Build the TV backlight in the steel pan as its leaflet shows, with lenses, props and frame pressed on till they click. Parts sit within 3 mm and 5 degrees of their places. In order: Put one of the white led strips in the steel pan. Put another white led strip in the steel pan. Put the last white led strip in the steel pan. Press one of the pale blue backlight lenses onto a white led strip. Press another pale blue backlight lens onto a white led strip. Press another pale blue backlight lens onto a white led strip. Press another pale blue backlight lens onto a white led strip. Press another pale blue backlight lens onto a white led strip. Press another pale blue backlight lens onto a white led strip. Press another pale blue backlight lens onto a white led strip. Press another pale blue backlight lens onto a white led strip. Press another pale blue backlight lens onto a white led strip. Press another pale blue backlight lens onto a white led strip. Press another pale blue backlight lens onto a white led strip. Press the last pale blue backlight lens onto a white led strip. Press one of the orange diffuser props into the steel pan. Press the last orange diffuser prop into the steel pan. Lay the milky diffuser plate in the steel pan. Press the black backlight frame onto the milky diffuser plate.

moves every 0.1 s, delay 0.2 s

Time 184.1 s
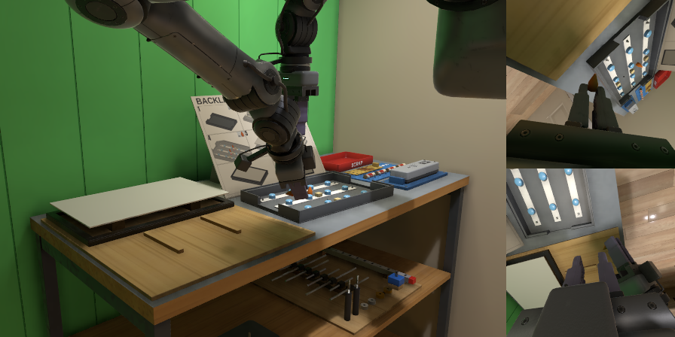C513 R523536483500600500563500422024e589441505 L526565471529575560508436577012e460476381

L500495504512512507500
L500494504512511508500
L499494504513511508500
L499495504513511508500e499503495
L499495505513510508500
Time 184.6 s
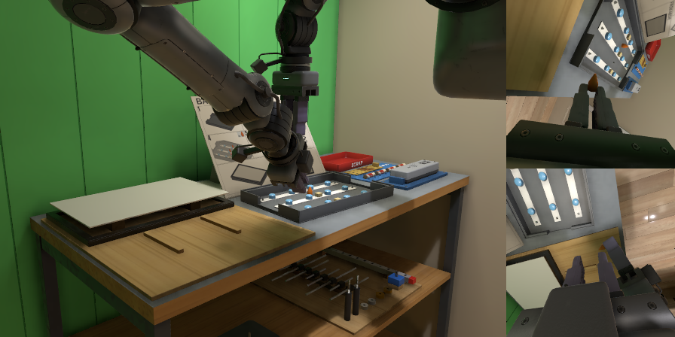C513 R523536483500600500563500422024e589441505 L526561473534564569533423555012e459478376

L499494505513510509500e499508493
L499494504513509509500e498514487
L499494504513509509500e499514489
L499495505513509510500e500508495
L499494505514508510500e501506499
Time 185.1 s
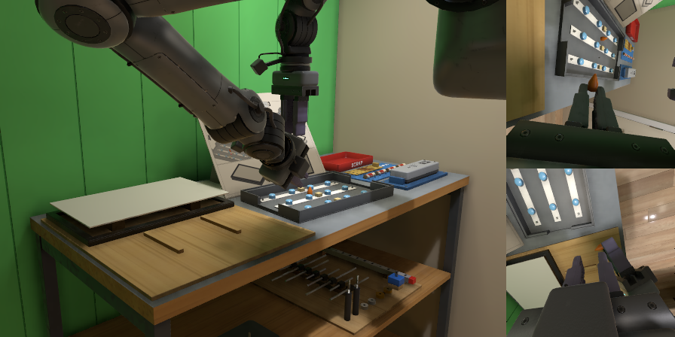C513 R523536483500600500563500422024e589441505 L526558475538552577554420527012e458482372

L499494505514508510500
L500495504513507510500e501512495
L499495505513506510500e501516491
L499495504513506510500
L499497502508504507500
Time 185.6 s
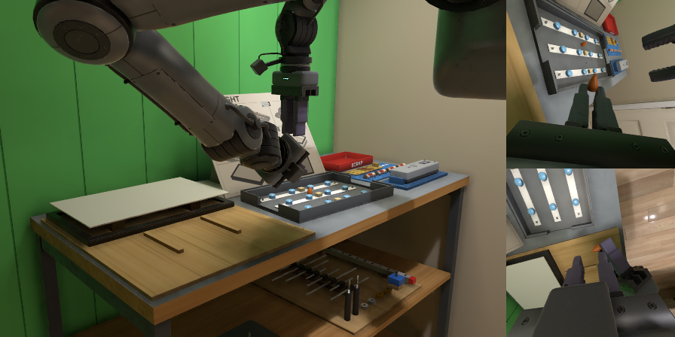C513 R523536483500600500563500422024e589441505 L525555478540539583571429498012e458487370

L499499501503501502500
hold
L500500500
L500499500501501501500
L500497502505503505500
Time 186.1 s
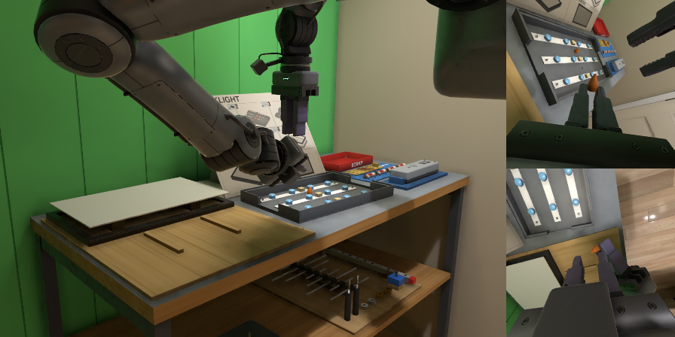C513 R523536483500600500563500422024e589441505 L525555479541535584575434491012e459489369

L499496504511504509500
L499495504514505511500
L499495504514504511500
L499495505514504511500
L499495505514504511500
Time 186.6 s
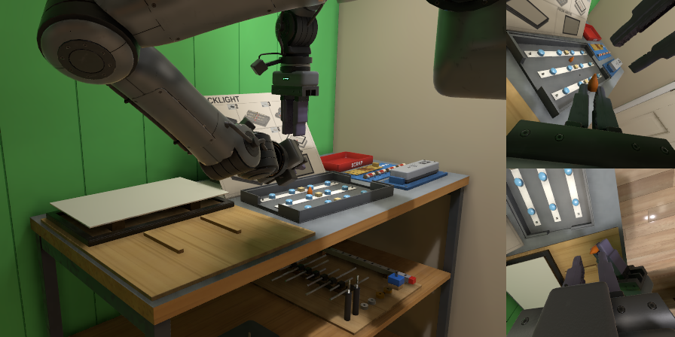C513 R523536483500600500563500422024e589441505 L525552480543525587583450474012e459491369

L499495504514503511500
L498495504514502512500e503513497
L498495504514502512500
L498495504514502511500
L499495505515501511500
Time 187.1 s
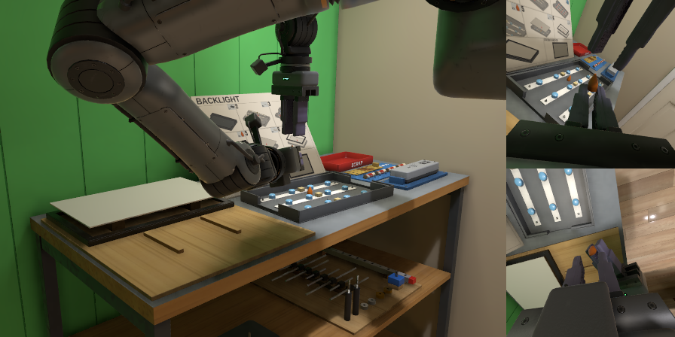C513 R523536483500600500563500422024e589441505 L524550483544510589589479459012e461497370

L499495504514500511500
L500497502508500507500
hold
hold
hold
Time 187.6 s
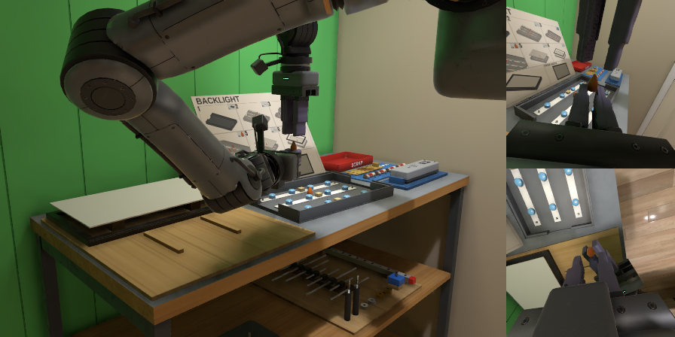C513 R523536483500600500563500422024e589441505 L523548485544500590590500456012e463501372

R500507500
R500515501
R500518500
R500516500
R500509500
hold
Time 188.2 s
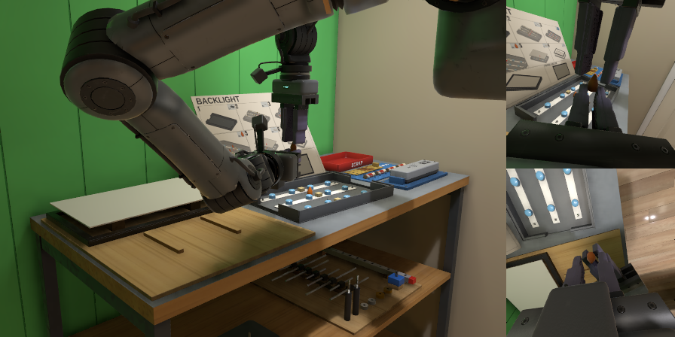C513 R523542483500600500563500422024e587445506 L523548485544500590590500456012e463501372

hold
R500500500500500500476
hold
hold
hold
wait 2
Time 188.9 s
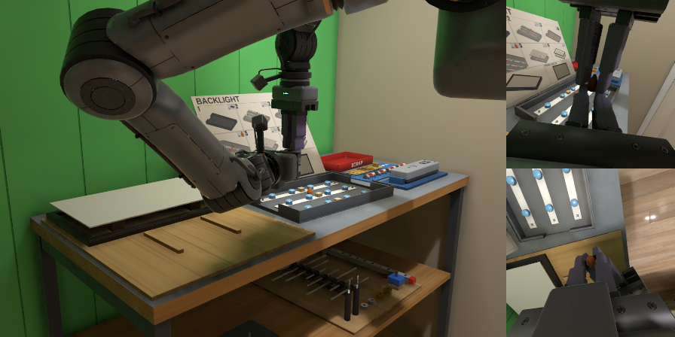C513 R523544483500600500563500422012e587446506 L523548485544500590590500456012e463500372

hold
hold
L500500500500500500512
hold
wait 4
R503500505 L498500497
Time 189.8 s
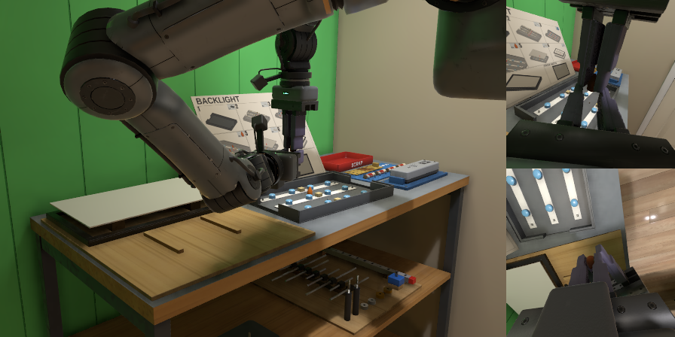C513 R523544483500600500563500422012e587446506 L523548485544500590590500456024e463500372

R507499514 L495501491
R513503524 L492502483
R519510532 L489503474e495501471
R523517535 L485504477499499500540e495499471
R524522535 L482503488496498499540e496495482
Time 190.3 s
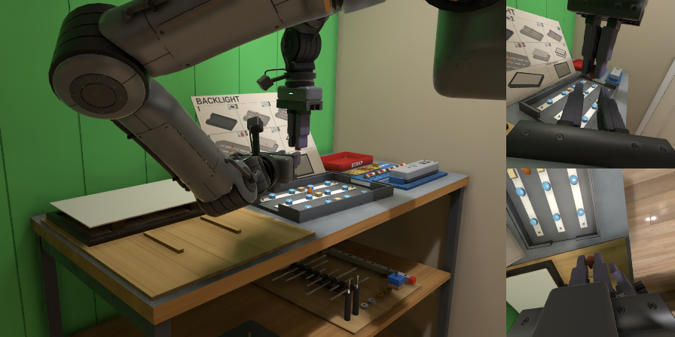C513 R528546493500600500563500422012e594447510 L520548477544500590590500456024e461500364

R523523536 L477501499494497498540
R523523536 L469502501491495497540
R523525535 L463503500489493497536
R522527533 L462503500489493497500
R520530530 L462503501489493497500
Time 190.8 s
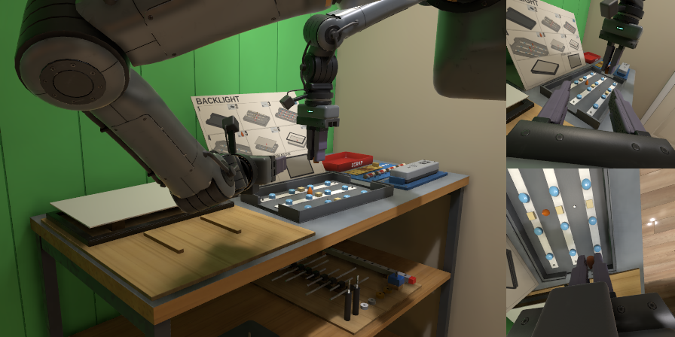C513 R542559513500600500563500422012e607454516 L505550475537511592593491464073e458495355

R517535526e513524507 L461503501488492497500
R513535518e507526505 L461503500489491497500
R506529509 L462503499490491497500
R501519503 L467503499491493497500
L474502500493494498500
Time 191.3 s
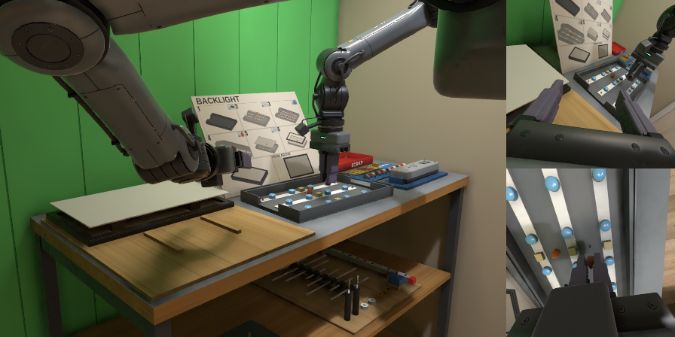C513 R550576524500600500563500422012e611465519 L484552475524528593596479482080e456487350

R500501500 L484501500495496499500
hold
L499500500
hold
hold
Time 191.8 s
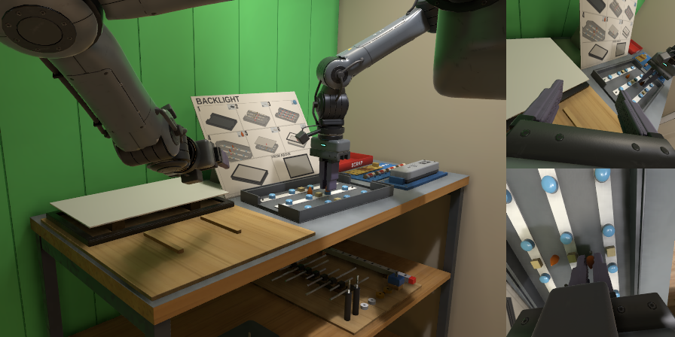C513 R550578525500600500563500422012e611466519 L476552475519535592597476489080e456484349

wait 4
R500505500
R500511500
R500512500
R500510500
R500508500 L500500501
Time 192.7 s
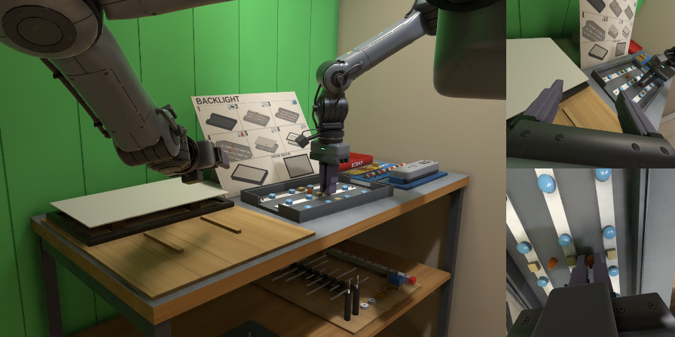C513 R550582525500600500563500422012e610468519 L476552475519535592597476489080e456484349

R500506500
hold
hold
R500507500
R500511500
R500512500e499510500
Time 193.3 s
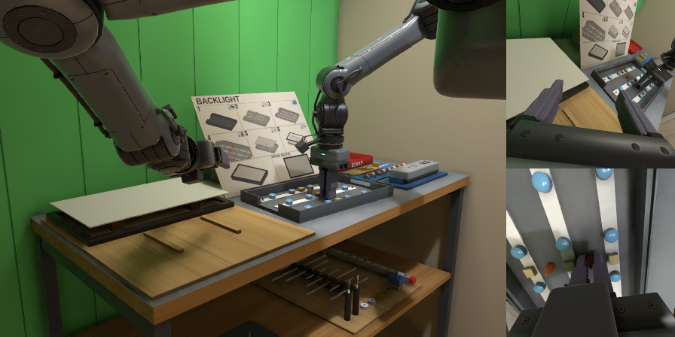C513 R550584525500600500563500422012e609470519 L476552475519535592597476489080e456484349

Re500510500 Le499496502
hold
hold
R500506500
R500501500501500501510
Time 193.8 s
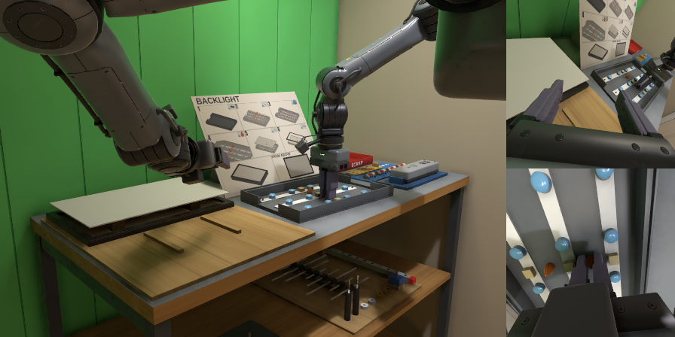C513 R550584525500600500563499422012e609471519 L476552475519535592597476489080e456483350

R500500500500500500509
R500500500500500500500 L500499500
hold
hold
hold
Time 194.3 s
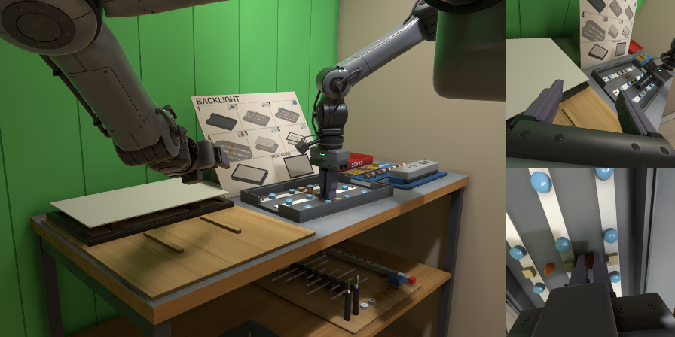C513 R550584525500600500563500422013e610471519 L476552475519535592597476489080e456483350

R500498500 L498501500
R499487500 L489502500
R498475500 L477503500499499500500
R493468497501504502500 L468504500495495499500
R486466492502509504540 L465505500491491497500
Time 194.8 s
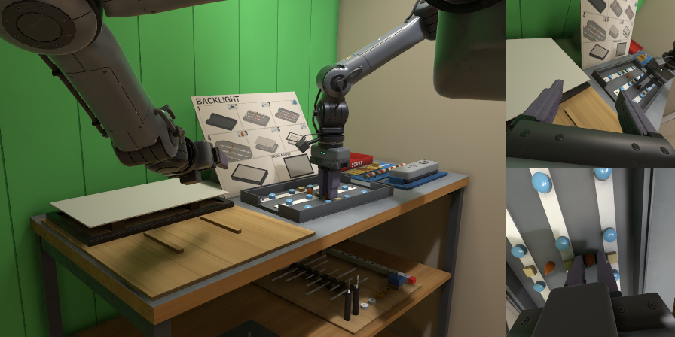C513 R550580524500600500563500422021e611468519 L473553475519535592597476489080e456483350

R481473489502513505540 L463506499489488496500
R476481487502516506540 L463507499488487496500
R473488484502517507540 L463507498488487497500
R472493483502517508540 L463506498489486497500
R472496483501517508540 L464506498489486497500
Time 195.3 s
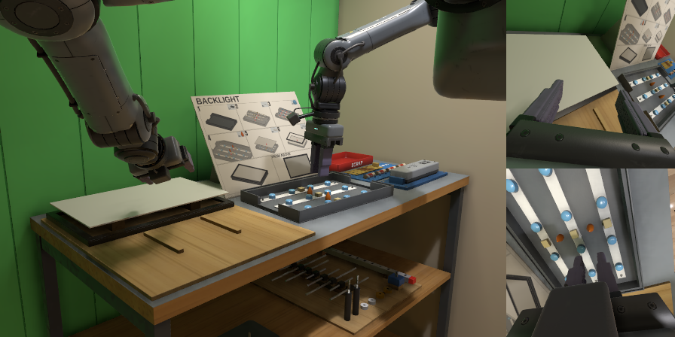C513 R540566519491599505544508410027e611463519 L453556475504551586595471513080e455479352

R471498483501517508532 L464506499489486498500
R471499483501517508500 L464506499490485498500e500492519
R471500483500517509500 L464506498490485498500
R471500483500516509500e482505494 L464505497490485498500
R471499484500516509500 L463505498491485499500
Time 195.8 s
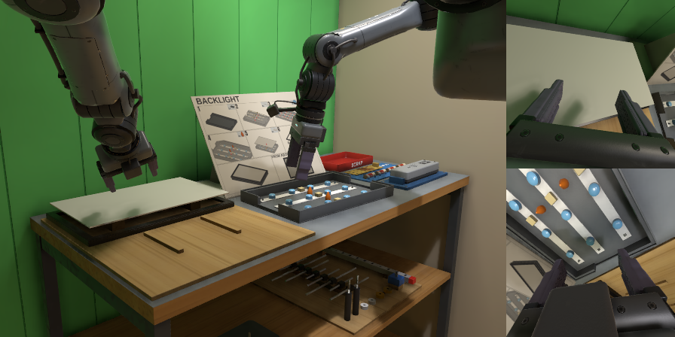C513 R524564510479597512510515402080e603467517 L433560474485567573585472544080e455475360

R471498483499516510500 L462506498493486500500
R472499483498516510500 L463508498495489500500
R472500483498516510500 L469511498497494500500
R471500484498516510500 L477511499
R470500487498515510500 L488508500499500500500
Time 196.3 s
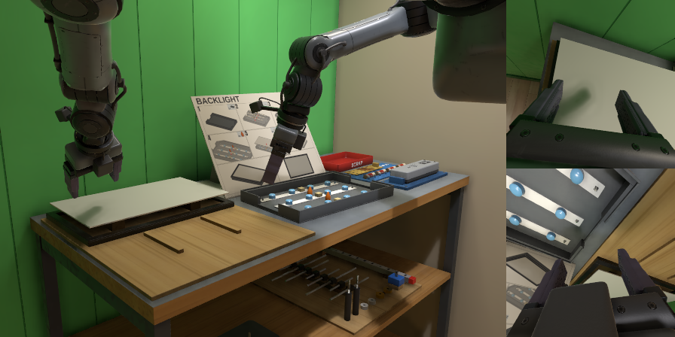C513 R508564501467592519477512403080e593472513 L412563473471576558572478566080e457477371

R468499491497515510500
R467498497496515511500
R468499504497514511500
R469499510496514511500 L500500500
R470499515496514512500
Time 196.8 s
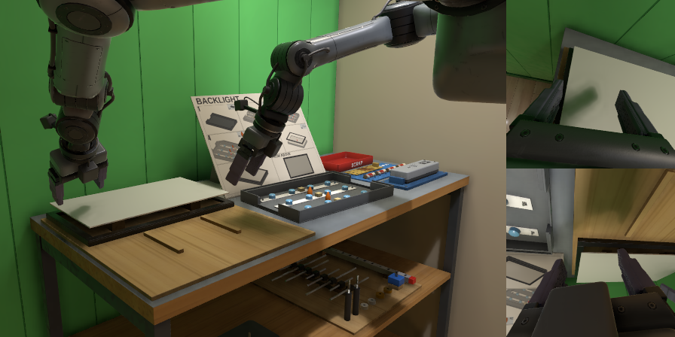C513 R490563497456586526448499414080e584478508 L408566473470577556571479567080e458478373

R472499520496514512500
R474499523495513511500
R471500529497508508500e490506491
R467502533499504504500e482502485
R471505528
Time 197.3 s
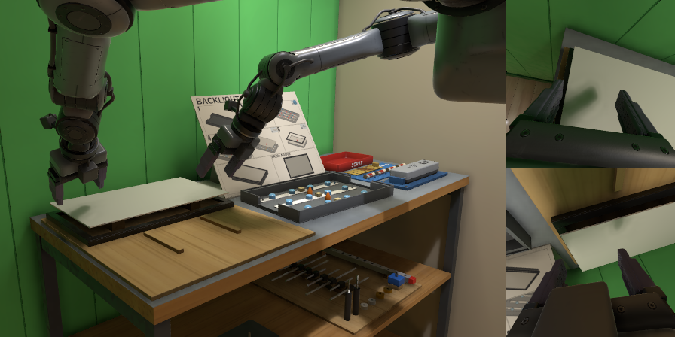C513 R474563507446578532430480431080e579484504 L408566473470577557571479567080e458478373

R481508519
R491506510
hold
hold
hold
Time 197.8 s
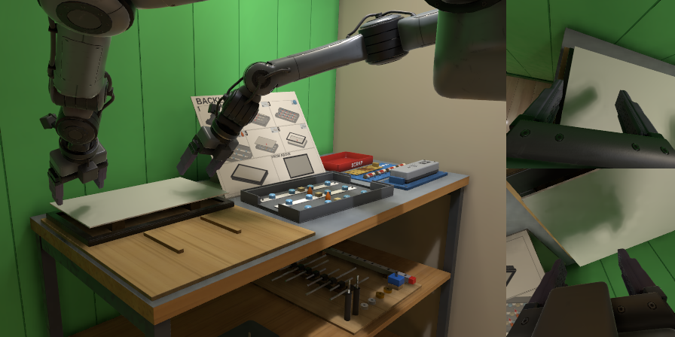C513 R463566518445577533429479433080e572486498 L408566473470577557571479567080e458478373

hold
hold
R501500501
hold
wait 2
R500511501500499500500 L500511500500499500500
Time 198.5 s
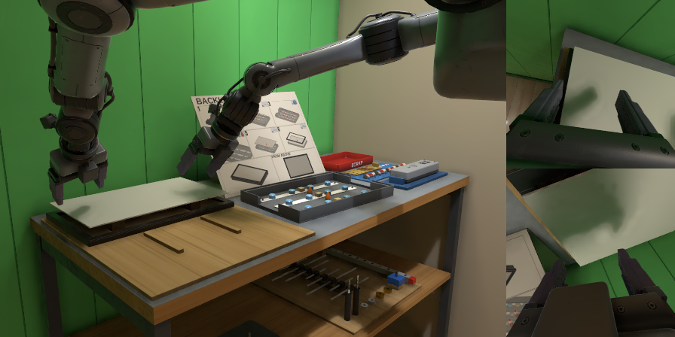C513 R464566518445577533429479432080e572486498 L408566473470577557571479567080e458478373

R500522502 L501520501
R500522501 L502521501
R498516499 L501515501
R496508497 L502508503
R497503496 L503503503
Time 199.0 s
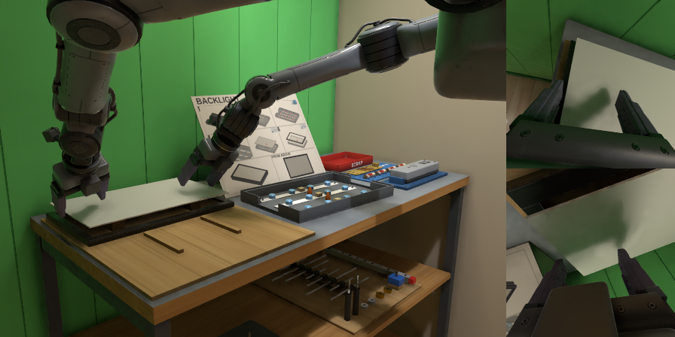C513 R463574519445577532430479432080e571491495 L408574474470577556571478567080e459483376

R497500497 L504500504
R497499498 L503499503
R498496498 L502496502
R499491497 L503491501
R502486494 L506486498
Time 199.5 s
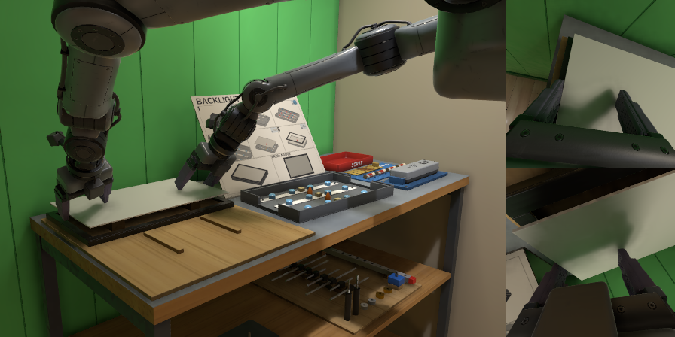C513 R462575518446577533430479432081e570491494 L409574475470577556571479568081e460483377

R507484488 L511484493
R517487478 L521487483
R527492469499499501500 L530493473e492485462
R532497463 L536497468e494488459
R533499463 L537499466e496493460
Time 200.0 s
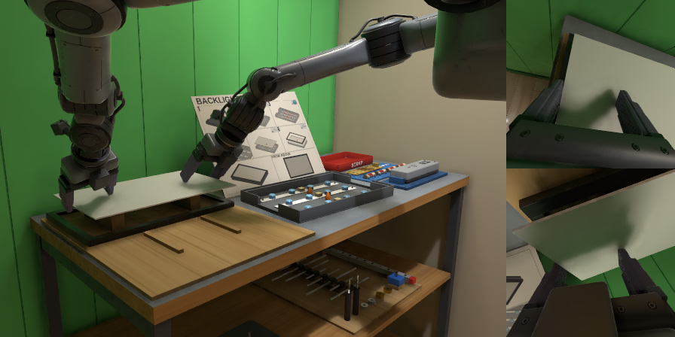C513 R470568509445577533430479432081e577487502 L417568467469577556571479568081e456477364

R533501462 L536500467e498496461
R534501462 L537501467e500497463
R535499464500500500500 L538500469501501499500
R538500469500501500500e513503507 L539500475501502499500
R542500484499501501500e522499512 L543500491
